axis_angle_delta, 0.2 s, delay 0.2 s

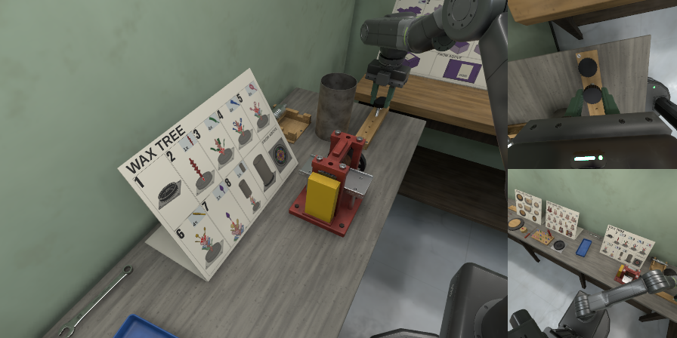R 475 -569 77, 0 0 -100, -100 8 0, 34. Camera 327 355 626, 42 -59 -69, -84 -54 -5

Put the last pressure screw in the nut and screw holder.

position: 0.0 0.0 -1.1; gripper: 2.4
